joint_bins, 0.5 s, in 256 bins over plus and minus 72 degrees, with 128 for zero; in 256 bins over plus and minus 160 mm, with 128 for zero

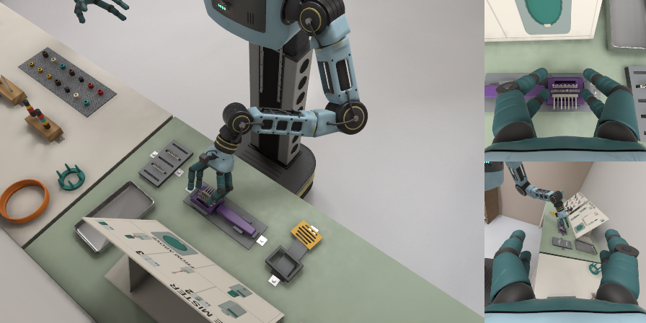R joints 34 117 -60 113 11 77 126, 340 -313 1146, 21 97 -15, 89 -12 43, 112, tips 19 -66 131, 19 66 131, -19 66 131, -19 -66 131. L joints 12 38 -28 121 14 -76 130, 521 206 922, 67 -1 -74, -1 -100 0, 50, tips 19 33 131, 19 -33 131, -19 -33 131, -19 33 131. Torso joints 739. Base. Camera 891 668 1920, -42 -37 -83, -63 78 -3

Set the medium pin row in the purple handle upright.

128 128 128 128 128 128 128 255 128 128 128 128 128 128 128 128 128 128 128 128 135 125 128 124 134 118 125 116 128 128 128 128 128 128 128 128 128 128 128 128 128 128 128 128
